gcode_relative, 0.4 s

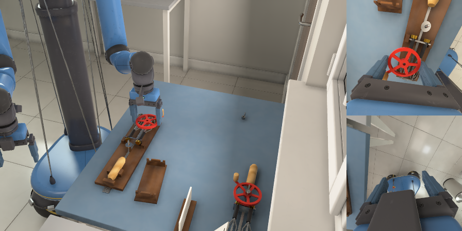R 588 -112 859, 0 0 -100, 0 -100 0, 94. L 456 308 850, 7 3 -100, -44 -90 -5, 83. Camera 1436 212 1631, -77 15 -61, 19 98 0

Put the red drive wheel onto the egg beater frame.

T1 G91 G1 X0.0 Y-0.2 Z0.0
T2 G91 G1 X61.4 Y-65.6 Z8.0 A-0.4 B1.6 C-12.8 S72.8
